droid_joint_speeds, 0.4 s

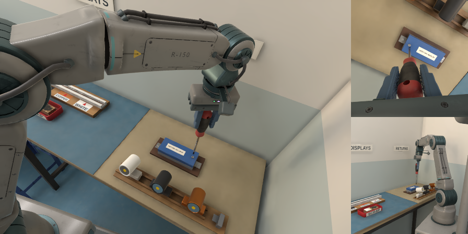R joints 36 21 -11 79 4 80 -70, 435 -363 1041, 1 0 -100, -38 92 -1, 33. Torso joints 393. Camera 65 -336 1433, 67 10 -73, 27 -96 12

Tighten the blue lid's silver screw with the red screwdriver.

[0.03, -0.01, 0.05, 0.01, -0.01, 0.00, -0.32, 0.78, 0.000]
